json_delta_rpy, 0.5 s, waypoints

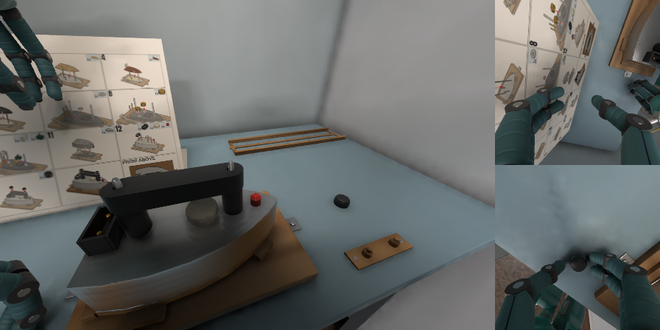R 255 214 18, -1 1 -100, 82 -57 -1, 36, tips 0 -27 145, 12 26 147, -12 26 147. L 476 242 191, 0 0 -100, -93 -36 -1, 40, tips 0 30 146, 12 -27 146, -12 -28 147. Base. Head -8 32. Camera 197 -12 226, 84 -12 -53, -14 -99 0

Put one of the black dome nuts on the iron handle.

{"right": {"position": {"x": 0.1, "y": 0.1, "z": -0.8}, "rotation": {"roll": 0.1, "pitch": -0.1, "yaw": 0.0}, "grip": 0.20, "thumb": {"thumb_x": 0.0, "thumb_y": 5.6, "thumb_z": 0.0}, "index": {"index_x": 0.0, "index_y": -5.0, "index_z": 0.0}, "middle": {"middle_x": 0.0, "middle_y": -5.0, "middle_z": -0.1}}, "left": {"position": {"x": 0.0, "y": 0.0, "z": 0.1}, "thumb": {"thumb_x": 0.0, "thumb_y": 0.4, "thumb_z": -0.1}, "index": {"index_x": 0.0, "index_y": -0.2, "index_z": 0.0}, "middle": {"middle_x": 0.0, "middle_y": -0.2, "middle_z": 0.0}}, "head": {"pan": -0.1, "tilt": -0.1}}
